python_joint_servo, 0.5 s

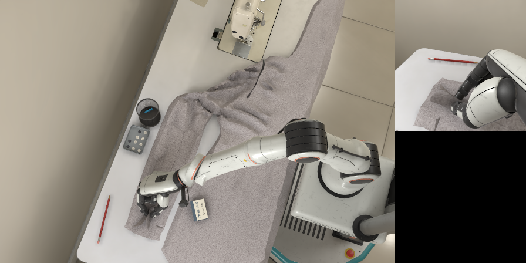R joints -20 33 112 129 21 -103, 651 338 28, -1 57 -82, 100 1 -1, 0, tips 22 57 175, 23 77 176, 10 64 89, -15 61 80, -31 59 72. Torso joints 441. Camera 434 474 1716, 9 -27 -96, -95 -32 0
arm.servo_j([-0.358, 0.581, 1.960, 2.246, 0.371, -1.800])
arm.gripper.move(0.000)
arm.move_thumb(0.022, 0.057, 0.175)
arm.move_index(0.023, 0.077, 0.176)
arm.move_middle(0.010, 0.064, 0.089)
arm.move_ring(-0.015, 0.061, 0.080)
arm.move_little(-0.031, 0.059, 0.072)
torso.move(0.441)

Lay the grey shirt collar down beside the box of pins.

arm.servo_j([-0.358, 0.580, 1.962, 2.251, 0.371, -1.803])
arm.gripper.move(0.035)
arm.move_thumb(0.021, 0.024, 0.176)
arm.move_index(0.021, 0.108, 0.178)
arm.move_middle(0.009, 0.062, 0.100)
arm.move_ring(-0.015, 0.058, 0.089)
arm.move_little(-0.030, 0.056, 0.084)
